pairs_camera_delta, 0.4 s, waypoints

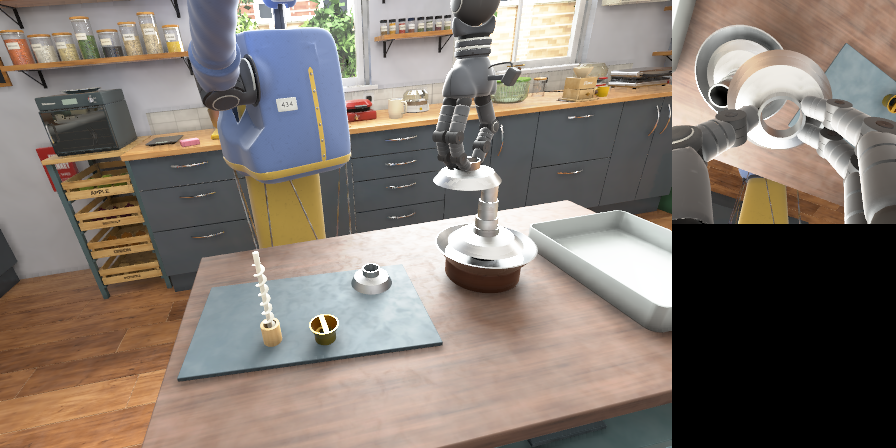R 253 -129 689, 8 93 36, -82 27 -50, 37, tips 0 -35 176, 15 25 177, -15 25 178. Base. Camera 1275, -8 -90 -42

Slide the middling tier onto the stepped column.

position x=+62 y=-19 z=+34 rotation rx=+0.1 ry=+0.3 rz=+0.2 grip=-15 thumb thumb_x=+0 thumb_y=+20 thumb_z=-6 index index_x=+0 index_y=-12 index_z=-4 middle middle_x=+0 middle_y=-18 middle_z=-6 | base forward=+0 left=+0 turn_left=+0.0
